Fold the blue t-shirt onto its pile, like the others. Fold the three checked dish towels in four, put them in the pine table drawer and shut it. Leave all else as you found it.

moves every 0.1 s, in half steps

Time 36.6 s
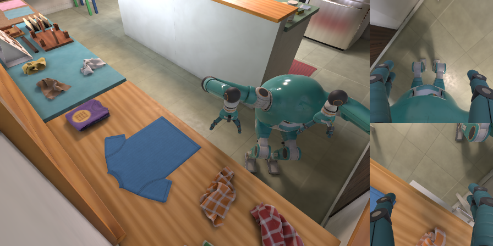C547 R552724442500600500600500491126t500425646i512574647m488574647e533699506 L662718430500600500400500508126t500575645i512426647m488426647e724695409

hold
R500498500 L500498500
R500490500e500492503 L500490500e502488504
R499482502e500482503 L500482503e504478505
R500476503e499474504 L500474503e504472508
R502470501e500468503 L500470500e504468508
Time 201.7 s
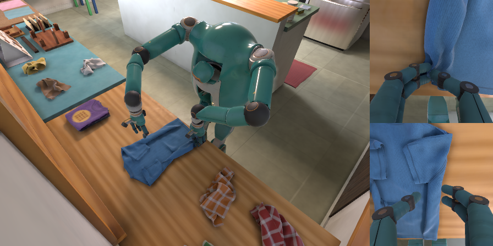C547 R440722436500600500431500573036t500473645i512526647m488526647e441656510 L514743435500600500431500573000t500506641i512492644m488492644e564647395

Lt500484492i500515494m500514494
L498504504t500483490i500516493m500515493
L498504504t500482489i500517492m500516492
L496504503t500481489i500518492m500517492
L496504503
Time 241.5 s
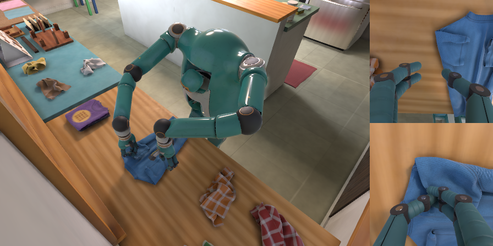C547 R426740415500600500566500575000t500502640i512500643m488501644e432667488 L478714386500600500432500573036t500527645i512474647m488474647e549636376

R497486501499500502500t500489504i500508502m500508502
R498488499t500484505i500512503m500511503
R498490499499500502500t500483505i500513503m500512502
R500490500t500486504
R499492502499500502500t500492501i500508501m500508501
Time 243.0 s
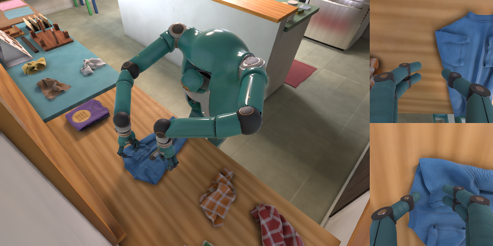C547 R425736416496600496567506574039t500471646i512527647m488527647e429665491 L478714386500600500432500573036t500527645i512474647m488474647e549636376

R500500500
hold
hold
R495506502
R492514502
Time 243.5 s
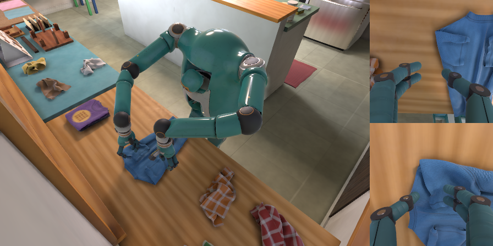C547 R425737416495600495567506574042t500470646i512529647m488529647e429666492 L478714386500600500432500573036t500527645i512474647m488474647e549636376

R491518504
R494516503
R494514503
R494512503
R495508502
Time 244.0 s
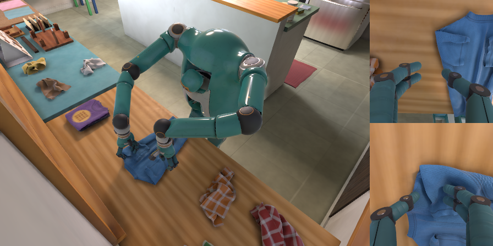C547 R423741417495600496567506574042t500470646i512529647m488529647e429667492 L478714386500600500432500573036t500527645i512474647m488474647e549636376

R497506501
R499504502
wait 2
Rt500501500i500499500m500499500
Rt500507499i500495499m500495499
Rt500512497i500490498m500491498
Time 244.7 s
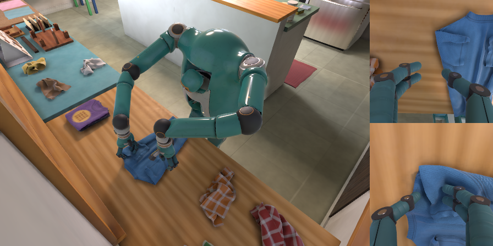C547 R423741417496600496567506574035t500474645i512526646m488526646e429668492 L478714386500600500432500573036t500527645i512474647m488474647e549636376

Rt500514496i500488497m500489497
Rm500492498
R502500501t500493503i500505502m500504502
R501500503t500492503i500506502m500505502
R503502504i500505502
